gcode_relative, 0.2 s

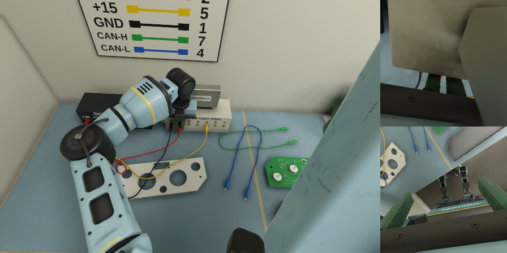R 361 27 439, 0 0 -100, 0 -100 0, 110. L 554 403 52, -2 -1 -100, 34 -94 0, 10. Base. Camera 118 226 662, 58 18 -79, 36 -93 5

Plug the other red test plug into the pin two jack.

T2 G91 G1 X-10.4 Y-3.9 Z0.0 A0.0 B0.0 C0.0 S0.0
M100 (base) 0.6 0.2 0.0
